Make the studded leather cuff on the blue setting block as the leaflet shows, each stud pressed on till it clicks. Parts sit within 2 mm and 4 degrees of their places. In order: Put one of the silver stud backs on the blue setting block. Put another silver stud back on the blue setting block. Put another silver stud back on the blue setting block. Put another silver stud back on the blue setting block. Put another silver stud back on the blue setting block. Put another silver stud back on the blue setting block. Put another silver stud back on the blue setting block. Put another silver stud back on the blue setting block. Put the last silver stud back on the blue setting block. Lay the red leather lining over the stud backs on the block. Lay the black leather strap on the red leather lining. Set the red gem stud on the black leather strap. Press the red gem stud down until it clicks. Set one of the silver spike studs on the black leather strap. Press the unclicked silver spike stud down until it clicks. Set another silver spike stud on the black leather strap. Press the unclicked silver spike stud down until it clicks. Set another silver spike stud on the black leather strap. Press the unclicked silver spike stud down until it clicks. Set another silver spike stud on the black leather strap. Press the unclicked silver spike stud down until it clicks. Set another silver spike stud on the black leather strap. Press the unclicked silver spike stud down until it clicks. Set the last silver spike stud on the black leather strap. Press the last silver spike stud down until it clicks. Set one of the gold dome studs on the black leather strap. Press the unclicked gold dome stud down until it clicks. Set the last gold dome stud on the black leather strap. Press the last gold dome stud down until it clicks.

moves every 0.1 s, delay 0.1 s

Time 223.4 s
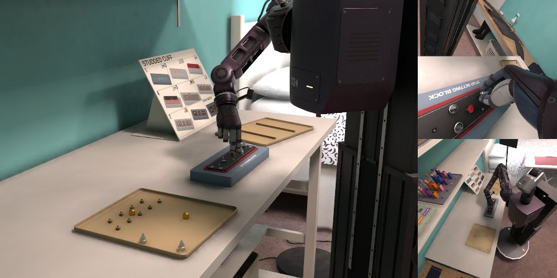C516 R515599582500600500514500401007t512529605i520548606m505549605r492535550l482534546e553508620

Rl500501499
Rr500501498
Rl500501498
hold
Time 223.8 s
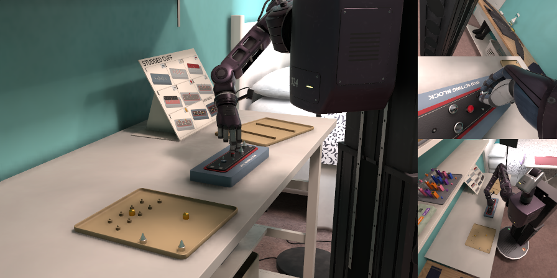C516 R515599582500600500514500401007t512529605i520548605m505549605r492535549l482535545e553508620

hold
R500504499
R501507499
R500508499
R500507499t501507498i499496499l501500501
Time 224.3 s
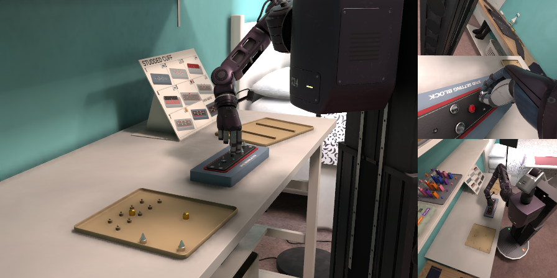C516 R516601583500600500514500401007t512529605i520548605m505549605r492536549l482535544e552509621

R500507499r500500501
R499506499
Rt500507498m500497499
Ri500497499l500499500
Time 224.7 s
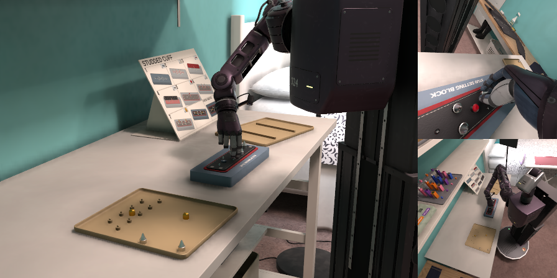C516 R516604583500600500514500401007t512529605i520548605m505549605r492536549l482535545e550511621

Rt500506498l500499501
Rr500499501
hold
Rt500503499i499499499m500499499
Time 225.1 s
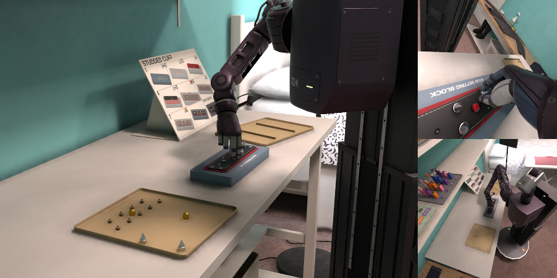C516 R516604583500600500514500401007t512529605i520548605m505549605r492535550l482534545e550511621

Rt500500501i499500500m499500500r500501499l500500499
Rt500498500i500502500m500502500
Rt500496500i500504500m500504500
Rt500494499i500507500m501507500r500500501l500500501
